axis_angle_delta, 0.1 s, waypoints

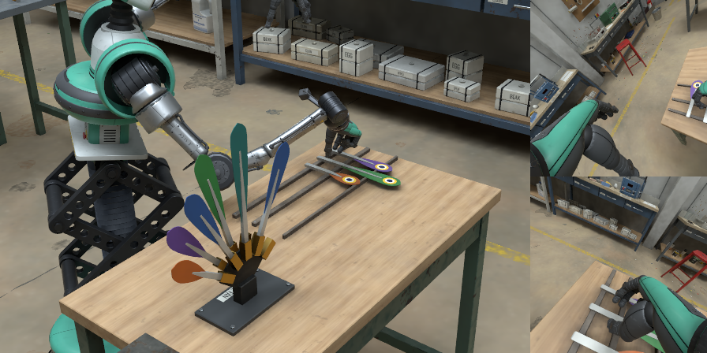R 566 -239 56, -17 24 -96, 84 54 -1, 28, tips 15 25 125, 24 68 125, 7 68 126, -10 40 66, -21 39 60. L 528 17 351, 0 0 -100, -100 0 0, 96, tips 15 12 123, 21 -106 124, 4 -106 125, -13 -107 122, -28 -104 102. Base. Camera -138 -2014 1015, 24 85 -48, 95 -29 -4

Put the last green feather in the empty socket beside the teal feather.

right position: 0.0 0.0 -0.8; rotation: -0.37 -0.64 0.67 0.6; gripper: 1.8; thumb: 0.0 0.6 0.0; index: 0.0 -0.5 0.0; middle: 0.0 -0.6 0.0; little: 0.0 0.0 0.0
left position: 0.0 0.0 0.0; rotation: 0.72 -0.55 0.42 0.1
base: 0.0 0.1 0.0
